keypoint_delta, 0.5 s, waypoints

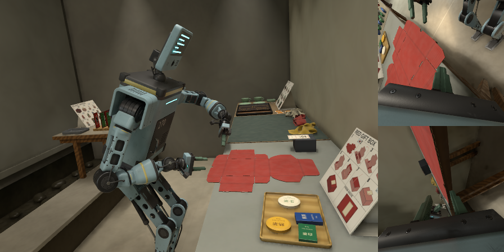R 27 519 1340, 90 22 38, -27 96 7, 44. L 161 493 1567, -19 71 -68, -19 65 73, 0. Base. Camera 546, -2 22 98, 99 11 0

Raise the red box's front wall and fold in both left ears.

R552531507497486505505489502 L500500499500501501500501501 B500500500
